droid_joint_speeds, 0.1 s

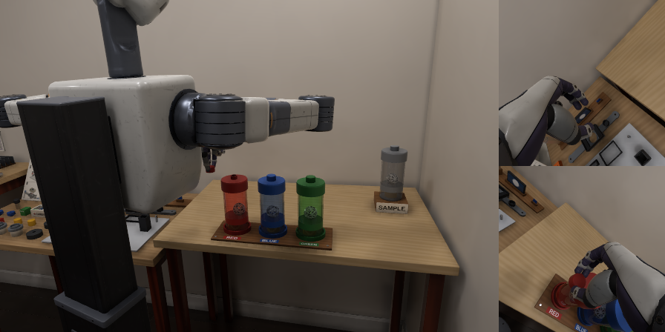R joints 84 18 -88 136 49 -99 95, 358 31 1067, 0 0 -100, 94 33 0, 21, tips 15 29 124, 23 64 125, 7 66 125, -10 43 56, -22 42 51. L joints 118 91 -114 125 69 -62 39, 467 391 1093, 1 0 -100, -100 0 -1, 32, tips 15 -24 124, 24 -70 125, 6 -70 125, -10 -40 66, -22 -39 60. Torso joints 773. Base. Camera -494 -608 1391, 83 48 -30, 48 -87 -5

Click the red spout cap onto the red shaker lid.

[-0.04, 0.56, 0.03, -0.04, -0.04, 0.27, -0.36, 0.94, 0.000, 0.000, 0.000, 0.000, 0.000, 0.000, 0.000, 0.000, 0.000, 0.000, 0.000, 0.000, 0.000, 0.000, 0.000, 0.00, 0.03, 0.00, -0.01, 0.01, 0.01, -0.03, 0.67, 0.000, 0.000, 0.000, 0.000, 0.000, 0.000, 0.000, 0.000, 0.000, 0.000, 0.000, 0.000, 0.000, 0.000, 0.000, 0.000, 0.000, 0.000, 0.00]
